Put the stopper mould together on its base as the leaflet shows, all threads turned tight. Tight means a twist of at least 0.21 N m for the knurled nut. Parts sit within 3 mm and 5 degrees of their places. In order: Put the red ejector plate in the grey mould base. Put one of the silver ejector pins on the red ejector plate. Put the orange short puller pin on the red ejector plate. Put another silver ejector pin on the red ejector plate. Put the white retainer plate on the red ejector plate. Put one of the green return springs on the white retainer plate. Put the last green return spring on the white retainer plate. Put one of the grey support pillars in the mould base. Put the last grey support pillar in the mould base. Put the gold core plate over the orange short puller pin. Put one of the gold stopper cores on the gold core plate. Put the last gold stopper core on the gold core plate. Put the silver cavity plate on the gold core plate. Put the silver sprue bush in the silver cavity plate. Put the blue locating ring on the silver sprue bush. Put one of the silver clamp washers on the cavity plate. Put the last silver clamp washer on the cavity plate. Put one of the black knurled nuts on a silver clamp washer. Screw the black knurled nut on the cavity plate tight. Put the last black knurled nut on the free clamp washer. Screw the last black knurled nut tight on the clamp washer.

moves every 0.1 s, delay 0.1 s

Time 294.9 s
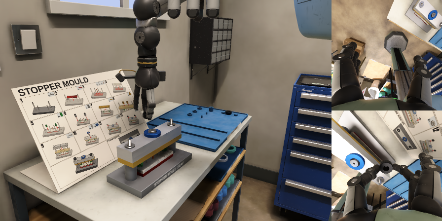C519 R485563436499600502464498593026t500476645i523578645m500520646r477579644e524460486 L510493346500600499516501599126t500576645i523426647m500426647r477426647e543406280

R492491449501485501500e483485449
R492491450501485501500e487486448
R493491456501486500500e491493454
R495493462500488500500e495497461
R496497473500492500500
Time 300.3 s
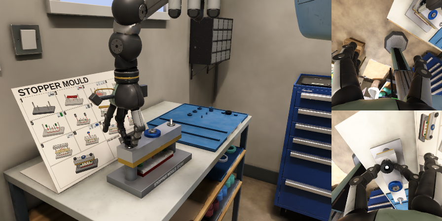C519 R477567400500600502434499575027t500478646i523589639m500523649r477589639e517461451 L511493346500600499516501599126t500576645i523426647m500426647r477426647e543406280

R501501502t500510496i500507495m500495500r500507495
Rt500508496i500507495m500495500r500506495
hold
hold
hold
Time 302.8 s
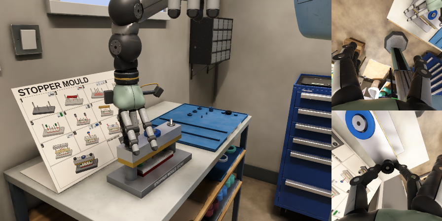C519 R477568401500600502530502405027t500479646i523604628m500524652r477603628e518467453 L510493346500600499516501599126t500576645i523426647m500426647r477426647e543406280

R502499500499552500500e500501499
R501499500500552501500e499501496
R501499500500552501500e500502498
R501499500500553501500e499501496
R501499500500552500500e500499496
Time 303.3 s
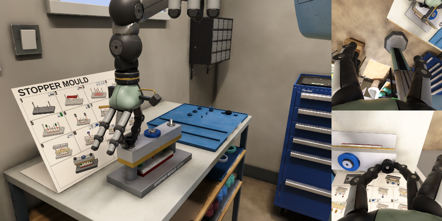C519 R477568401500600502436501423027t500479646i523604628m500524652r477603628e518467453 L510493346500600499516501599126t500576645i523426647m500426647r477426647e543406280

R500498500500552500500e501503498
R500499500500553501500e501502499
R500499501500551501500e501502500
R500498501500543501500
R499499501500534501500
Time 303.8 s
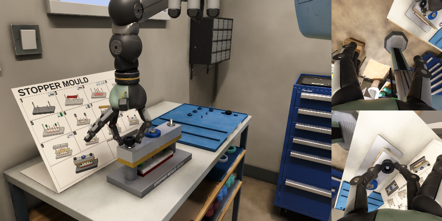C519 R477568400500600502400500506027t500479646i523604628m500524652r477603628e518469453 L510493346500600499516501599126t500576645i523426647m500426647r477426647e543406280

R499499502500519501500
hold
R500499502500501500500t500500498
Rt500500497m500496500
Rt500500498m500497500
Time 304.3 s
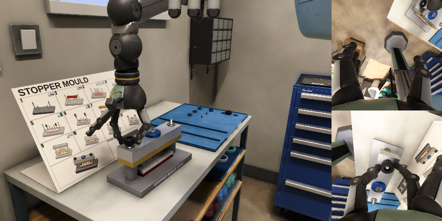C519 R477568400500600502403500524028t500477645i523604628m500523652r477603628e518470454 L510493346500600499516501599126t500576645i523426647m500426647r477426647e543406280

Rt500502500m500499500
Rt500502502m500501500
Rt500501501m500502500
Rm500502499
Rt500500499m500502500
Rt500498500m500504500
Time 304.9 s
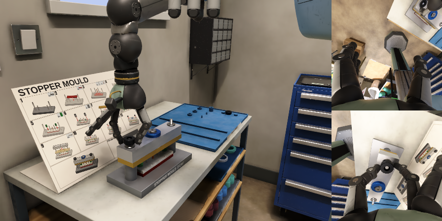C519 R477568401500600502403500523031t500476646i523604628m500524652r477603628e518470454 L511493346500600499516501599126t500576645i523426647m500426647r477426647e543406280

Rt500494499m500504498
Rt500491499i500499501m500504496r500499501
Rt500490499m500504496
hold
Rt500497500m500501499
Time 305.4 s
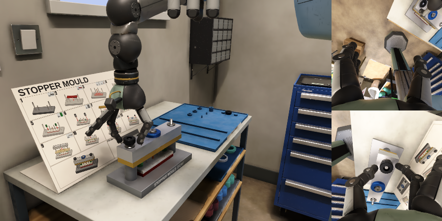C519 R477568401500600502403500523044t500467645i523603629m500529648r477603629e518470454 L510493346500600499516501599126t500576645i523426647m500426647r477426647e543406280

Rt500501500m500500499
R501500501t500502500m500499499
R501500501500498500500t500503500
R501500501500488500500t500503500
R501499501500476500500e500492497
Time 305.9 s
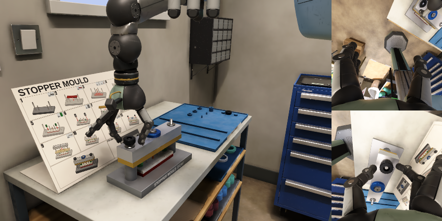C519 R477568401500600502401500516044t500468645i523603629m500529647r477603629e518470453 L510493346500600499516501599126t500576645i523426647m500426647r477426647e543406280

R502499500499462500500
R502499500499452500500
R502499501500448500500e499484493
R501498501500446500500
R501499501500446500500
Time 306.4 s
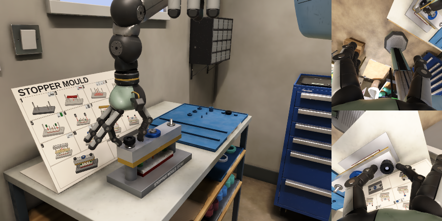C519 R477568401500600501425501434043t500469645i523603629m500529646r477603629e518462451 L510493346500600499516501599126t500576645i523426647m500426647r477426647e543406280

R501500501500446500500
R501499501500446500500e499484490
R502498501500446500500e500487492
R502498501500447500500e500495496
R502500501500447499500e499499496
